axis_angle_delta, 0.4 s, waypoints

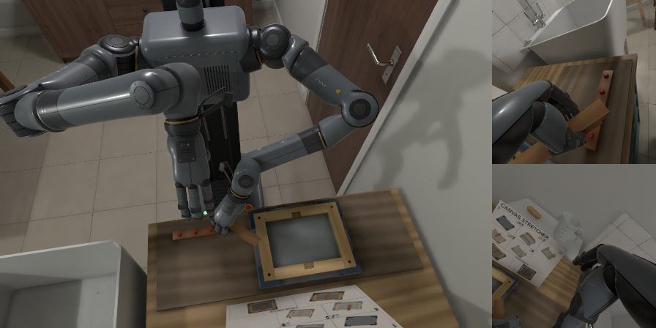R 506 4 490, 0 0 -100, 100 0 0, 96, tips 17 -13 122, 29 106 123, 6 107 125, -18 107 121. L 431 19 107, -10 -2 -100, -74 67 6, 24, tips 17 -26 123, 25 -66 125, 6 -66 124, -14 -66 121. Base. Camera 808 78 1065, -52 3 -85, 10 99 -3

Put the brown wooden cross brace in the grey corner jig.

right position: 0.0 0.0 0.0
left position: 2.3 14.3 -0.6; rotation: 0.07 0.06 -1.00 26.9; gripper: 0.9; thumb: 0.4 -3.7 -1.5; index: -0.2 2.1 -0.8; middle: 0.0 1.1 -0.4; ring: 0.0 0.6 -0.2
base: 0.0 0.0 0.0
